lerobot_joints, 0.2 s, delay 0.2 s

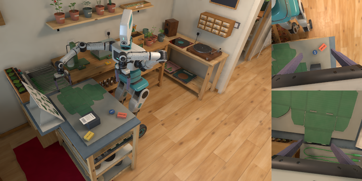R joints 96 32 -121 49 -67 73 -76, 607 -352 40, 0 0 -100, 100 -3 0, 128. L joints -10 132 32 112 135 -89 38, 350 290 321, 0 0 -100, 0 100 0, 128. Torso joints 338. Base. Camera 1168 1281 1307, -54 -55 -63, -74 67 5
{"right_j1.pos": 95.7, "right_j2.pos": 32.3, "right_j3.pos": -120.7, "right_j4.pos": 48.8, "right_j5.pos": -67.4, "right_j6.pos": 73.1, "right_j7.pos": -76.4, "right_grip.pos": 100, "left_j1.pos": -9.9, "left_j2.pos": 132.4, "left_j3.pos": 32.4, "left_j4.pos": 112.1, "left_j5.pos": 135.0, "left_j6.pos": -88.7, "left_j7.pos": 37.8, "left_grip.pos": 100, "t1.pos": 337.6, "forward.pos": 0.0, "left.pos": 0.0, "turn_left.pos": 0.0}

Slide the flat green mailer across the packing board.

{"right_j1.pos": 93.7, "right_j2.pos": 31.4, "right_j3.pos": -121.3, "right_j4.pos": 47.6, "right_j5.pos": -67.0, "right_j6.pos": 71.3, "right_j7.pos": -76.8, "right_grip.pos": 100, "left_j1.pos": -9.9, "left_j2.pos": 132.3, "left_j3.pos": 32.3, "left_j4.pos": 112.3, "left_j5.pos": 134.9, "left_j6.pos": -88.5, "left_j7.pos": 37.8, "left_grip.pos": 100, "t1.pos": 339.2, "forward.pos": -0.2, "left.pos": 0.0, "turn_left.pos": 0.0}
